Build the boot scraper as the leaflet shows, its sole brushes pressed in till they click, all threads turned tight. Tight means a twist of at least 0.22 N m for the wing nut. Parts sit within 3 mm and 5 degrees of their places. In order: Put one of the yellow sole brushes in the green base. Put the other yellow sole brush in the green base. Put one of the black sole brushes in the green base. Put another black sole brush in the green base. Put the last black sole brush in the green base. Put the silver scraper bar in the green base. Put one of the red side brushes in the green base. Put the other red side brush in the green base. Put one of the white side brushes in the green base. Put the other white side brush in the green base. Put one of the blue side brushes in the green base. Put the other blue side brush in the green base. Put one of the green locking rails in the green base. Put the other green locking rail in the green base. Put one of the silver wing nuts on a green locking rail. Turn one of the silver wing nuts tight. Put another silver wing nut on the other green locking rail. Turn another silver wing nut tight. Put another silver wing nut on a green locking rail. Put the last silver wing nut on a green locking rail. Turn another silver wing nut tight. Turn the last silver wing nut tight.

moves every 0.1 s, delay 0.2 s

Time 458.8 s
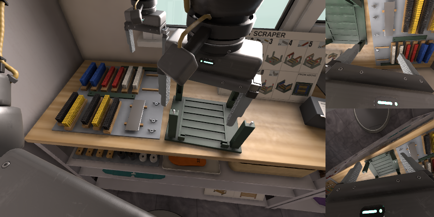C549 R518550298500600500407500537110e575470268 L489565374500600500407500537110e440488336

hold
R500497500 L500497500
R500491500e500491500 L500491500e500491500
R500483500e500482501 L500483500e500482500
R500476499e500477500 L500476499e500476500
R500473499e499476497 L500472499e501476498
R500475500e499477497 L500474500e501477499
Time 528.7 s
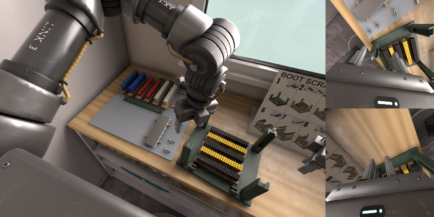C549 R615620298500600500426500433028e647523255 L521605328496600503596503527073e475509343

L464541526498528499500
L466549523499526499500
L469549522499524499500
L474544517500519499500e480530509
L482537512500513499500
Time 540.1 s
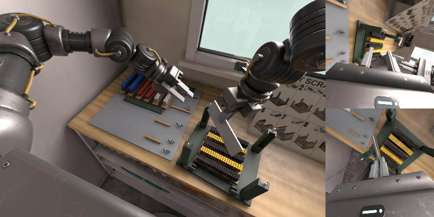C549 R548593322482598507591514538005e606496282 L524601357573566482559425470038e414541352

R495519458497462488500 L465526541514497517500
R497536474497476492500 L465525542514497517500
R499552491 L464527542514497517500
R501556500e492542533 L464527543513497518500
R501550501e494540527 L465526543513497518500
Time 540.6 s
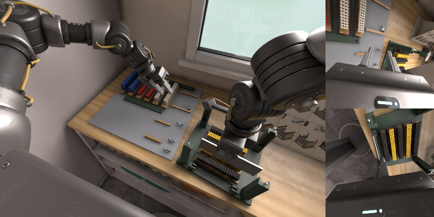C549 R546604302501600500551500586005e591491286 L505613379551586505580456459038e415535352

R500541499e494534520 L464525541513497518500
R500532498e496527513 L464525538512497518500
R500520500 L472523530509498514500
R500512500500500500500 L482522521507499510500
R500504500 L491515510
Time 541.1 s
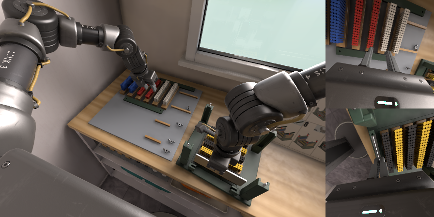C549 R546628302500600500552500586005e587512299 L486627400521594527590492457038e422534353

hold
hold
L500499499
hold
hold
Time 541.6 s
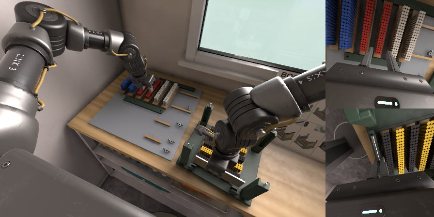C549 R545630302500600500552500586005e587515300 L482632404515594531590499457038e425537354

L501500500
R500498501 L501500500
hold
R500498500
hold
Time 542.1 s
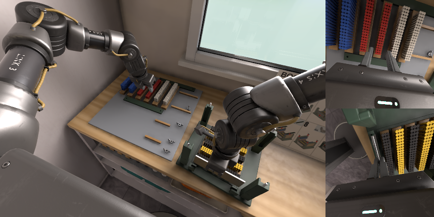C549 R545630302500600500552500586005e587515300 L482633404515594531590499457038e426537354

hold
R499500497499500499500 L500502502500500501500
R498501495499500498500 L501507503
R497503494499500497500 L502515506
R497504495499500497500 L503521507
R498505497 L504524508
R499505498499500499500 L503523507
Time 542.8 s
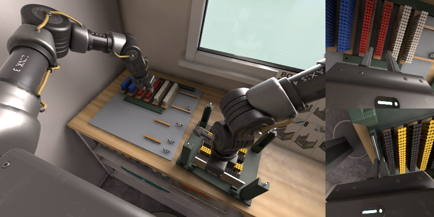C549 R545631301502600499552500586005e584515301 L483636406514594531590500457038e428540355

R500503499 L502514505
L501504502
hold
L500499499501499500462
hold
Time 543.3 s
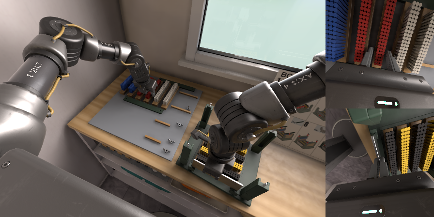C549 R544633300504600498552500586005e583517301 L484645409514594530590500457038e432546356

L500500500500500500500
hold
hold
hold
hold
